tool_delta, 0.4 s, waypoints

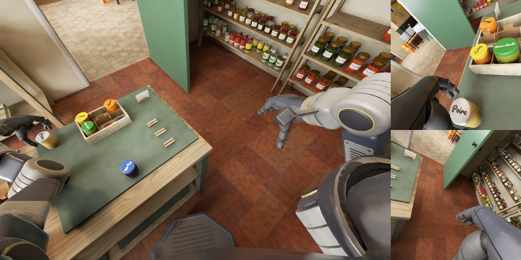R 216 380 269, 0 100 0, -18 0 98, 96, tips 15 -12 123, 21 106 124, 4 106 125, -13 107 122, -28 104 102. L -623 561 354, 0 100 0, -8 0 -100, 67, tips 15 -6 124, 24 -87 126, 7 -88 125, -10 -40 66, -21 -39 59. Base. Camera 1429, 0 83 56, 100 0 0

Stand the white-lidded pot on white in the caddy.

R500500500500500500500 L500500502500500500491t500495500i500504500m500505500r500500499l500500500 B500500500
